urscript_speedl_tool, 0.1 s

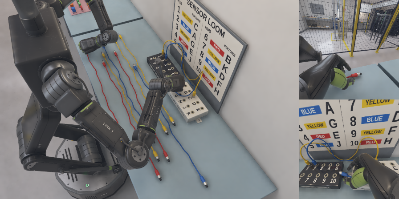R 113 825 752, -13 74 66, 98 0 19, 12, tips 15 28 125, 15 66 126, 6 43 74, -10 40 66, -22 39 60. L -367 855 1042, -35 74 58, 90 9 43, 12, tips 15 -28 124, 15 -66 125, 6 -44 74, -10 -40 66, -22 -40 59. Base. Camera 896, 0 79 61, 100 0 0

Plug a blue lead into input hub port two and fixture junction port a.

speedl(in_tool([-0.009, 0.005, 0.071, -0.46, 0.01, 0.53]), a=5) # right
rq_move(223) # right
set_thumb([0.000, 0.000, 0.000]) # right
set_index([0.000, 0.000, 0.000]) # right
set_middle([0.000, 0.000, 0.000]) # right
set_ring([0.000, 0.000, 0.000]) # right
set_little([0.000, 0.000, 0.000]) # right
speedl(in_tool([0.000, 0.000, 0.000, 0.00, 0.00, 0.00]), a=5) # left
rq_move(223) # left
set_thumb([0.000, 0.000, 0.000]) # left
set_index([0.000, 0.000, 0.000]) # left
set_middle([0.000, 0.000, 0.000]) # left
set_ring([0.000, 0.000, 0.000]) # left
set_little([0.000, 0.000, 0.000]) # left
set_base([0.000, 0.000, 0.00])
